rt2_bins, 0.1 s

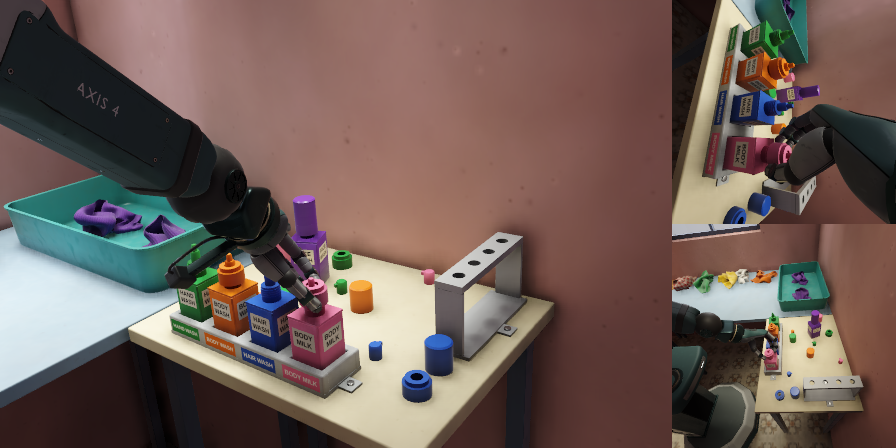R 508 83 921, 38 -35 -86, 69 73 0, 32, tips 15 22 125, 24 69 126, 6 69 126. Base. Camera 7 -395 1269, 71 61 -35, 63 -78 -7

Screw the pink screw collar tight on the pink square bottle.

0 129 128 128 143 139 109 211 128 132 127 128 126 128 128 126 127 128 128 128
